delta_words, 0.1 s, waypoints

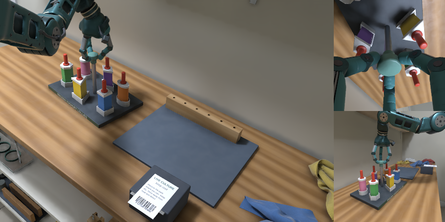R -209 528 979, -11 99 11, -99 -11 -3, 32, tips 0 -25 152, 20 12 151, -21 12 152. Base. Camera 711, 6 61 79, 100 -10 0

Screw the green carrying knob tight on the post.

R up 1 cw 40 close 14t500512495i486492493m513492493 B500500500
